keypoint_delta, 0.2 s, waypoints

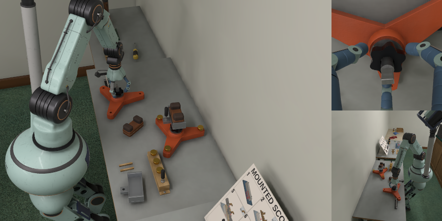R -233 1154 1432, 0 100 1, 30 -1 95, 63, tips 0 -40 147, 35 20 146, -34 20 147. Base. Camera 1237, 1 67 74, 100 -1 0

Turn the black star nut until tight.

R500499501578501508424501491t500500500i501500500m500500500 B500500500
